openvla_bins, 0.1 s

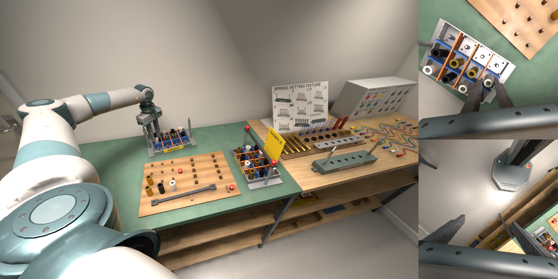R 455 174 219, 0 78 63, -80 -38 47, 128. L -303 -12 863, 0 78 63, -46 56 -69, 33. Base. Head 37 39. Camera 603, 0 -78 -63

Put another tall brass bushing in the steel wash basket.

128 128 128 128 128 128 255 130 131 114 128 128 128 75 128 128 128 128 128
